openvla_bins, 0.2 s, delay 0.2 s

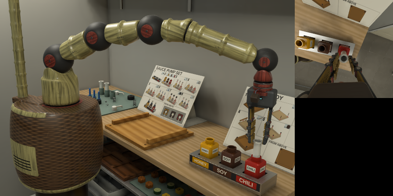R 396 140 1220, 1 96 27, 85 14 -51, 33. Base. Camera 664, 0 -96 -28

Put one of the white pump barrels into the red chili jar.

128 144 133 128 128 128 53 128 128 128
